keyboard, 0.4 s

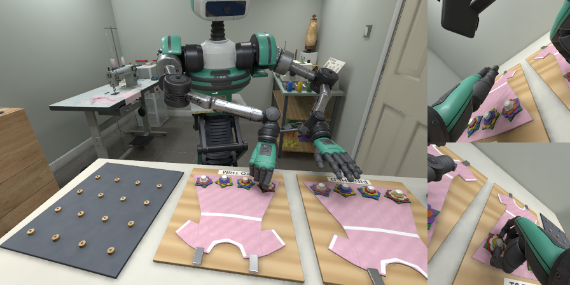R 157 441 555, 0 100 -2, -33 -2 -94, 12, tips 18 27 107, 17 66 108, 7 43 72, -10 40 64, -21 40 58. L 331 412 533, -3 87 -49, 1 49 87, 30, tips 55 -104 74, 27 -143 97, 4 -154 102, -18 -145 97, -39 -121 88. Base. Camera 1264, -1 45 89, 100 3 0

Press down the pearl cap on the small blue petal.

R> a1 r17 x1 index 0 1 0 middle 0 0 1 ring 0 0 1 little 0 -1 1 L> x1 little 1 1 1
